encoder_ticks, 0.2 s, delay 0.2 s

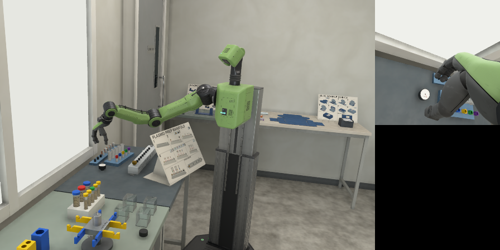R joints 46 44 59 -104 61, 495 -609 199, -10 13 -99, -11 -99 -12, 65, tips 15 7 124, 24 87 126, 7 87 125, -10 40 66. Torso joints 786. Base. Camera 1869 677 803, -85 -45 -25, -48 87 6
2566,2554,2715,865,2745,65,15,7,124,24,87,126,7,87,125,-10,40,66,786,0,0,2048

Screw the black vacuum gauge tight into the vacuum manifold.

2532,2545,2562,964,2918,64,15,7,124,24,87,125,7,87,126,-10,40,66,786,0,0,2048
